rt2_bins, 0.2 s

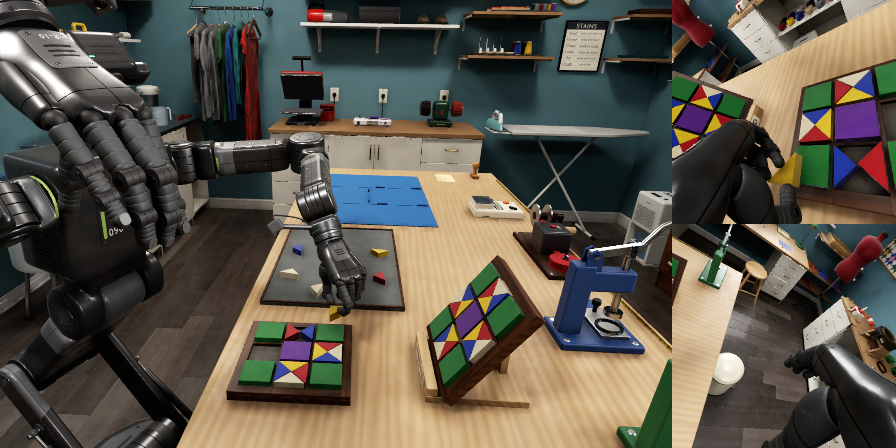R 556 -398 417, 0 0 -100, 100 0 0, 96, tips 15 -12 123, 21 106 124, 4 106 125, -13 107 122, -28 104 102. L 554 55 62, 4 -2 -100, -82 58 -4, 10, tips 17 -28 107, 18 -63 109, 6 -44 69, -10 -41 61, -22 -40 55. Camera 854 -631 540, -38 85 -36, 91 41 2

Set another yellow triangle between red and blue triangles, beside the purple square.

0 128 128 128 128 128 128 0 128 128 128 128 128 128 128 128 128 128 128 128 128 128 128 113 103 128 128 128 79 235 128 128 128 128 128 128 128 128 128 128 128 128 128 128 128
